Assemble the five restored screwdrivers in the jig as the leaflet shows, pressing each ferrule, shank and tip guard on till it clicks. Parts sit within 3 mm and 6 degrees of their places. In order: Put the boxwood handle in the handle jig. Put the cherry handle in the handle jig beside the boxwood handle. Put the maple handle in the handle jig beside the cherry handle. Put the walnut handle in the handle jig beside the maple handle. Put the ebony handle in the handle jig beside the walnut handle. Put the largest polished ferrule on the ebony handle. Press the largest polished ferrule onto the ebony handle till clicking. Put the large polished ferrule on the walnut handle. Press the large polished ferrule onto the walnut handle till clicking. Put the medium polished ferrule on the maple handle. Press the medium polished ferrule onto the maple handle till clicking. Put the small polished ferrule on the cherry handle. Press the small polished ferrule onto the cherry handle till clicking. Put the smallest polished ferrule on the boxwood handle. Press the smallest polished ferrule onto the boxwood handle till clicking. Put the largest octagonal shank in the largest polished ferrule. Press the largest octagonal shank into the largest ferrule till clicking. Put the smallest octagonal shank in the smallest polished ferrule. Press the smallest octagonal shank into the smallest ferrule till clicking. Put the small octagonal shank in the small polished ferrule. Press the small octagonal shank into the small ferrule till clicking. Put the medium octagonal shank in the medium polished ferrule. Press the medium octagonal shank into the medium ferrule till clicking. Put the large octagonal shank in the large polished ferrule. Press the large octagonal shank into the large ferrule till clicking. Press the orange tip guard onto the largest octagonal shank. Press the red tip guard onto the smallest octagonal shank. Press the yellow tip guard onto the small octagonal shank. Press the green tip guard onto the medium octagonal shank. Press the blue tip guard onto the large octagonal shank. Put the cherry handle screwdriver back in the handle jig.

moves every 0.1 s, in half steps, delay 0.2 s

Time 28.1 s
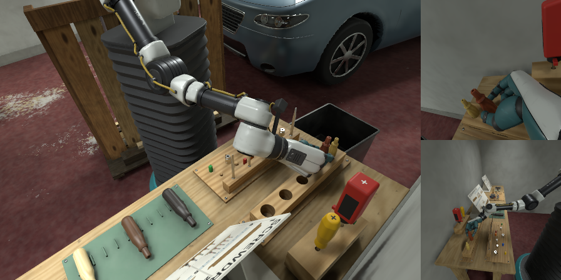C542 R567621362565553554564500423012t515528624i515564625m507545562r490542556l478542551e463579410

R500516502491500511500
R503518504490500513500
R501518504489500511500
R501514504491500509500
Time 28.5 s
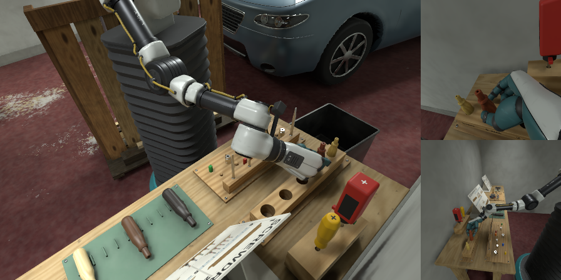C542 R566624361563558552564500423011t515528624i515564625m507545562r490542556l478542551e463579410

R499506504493500507500
hold
hold
hold
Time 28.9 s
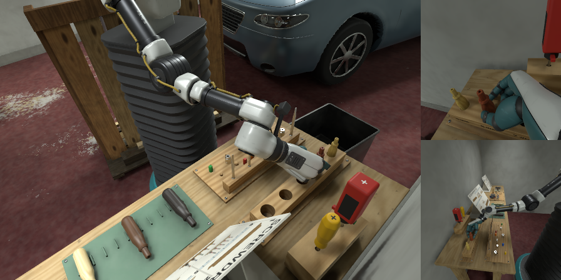C542 R566628361558565548564500423011t515528624i515564625m507545562r490542556l478542551e465579411

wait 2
Rt500505499i501495499
R500496502t499500500i500499500
Rt500498500i500502500
Rt500496500i500504500
Rt500490500i500510500m500500502r500499502l500499501
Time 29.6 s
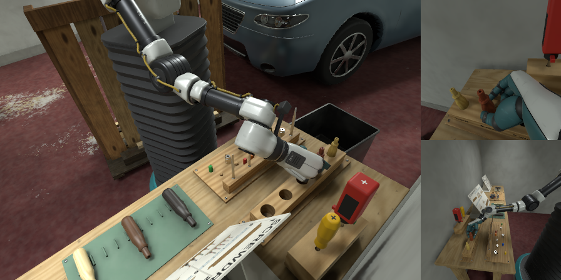C542 R566628361558566548564500423013t515527625i515565626m507545562r490542556l478542551e465579411

Rt500489500i500512500m500499506r500499504l500499504
Rt500493500i500508500l500499503
Rm499500506r500499506l501499505
Rm499500506
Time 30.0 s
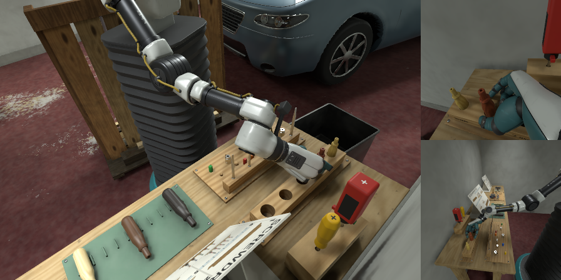C542 R566628361558566548564500423028t515517625i515577626m507544566r490541559l478541554e465579411

Rr500499505l501499504
R496488503m500499503r500500502l500500502
R494472501r500500501
R479466493498506502500l500500501
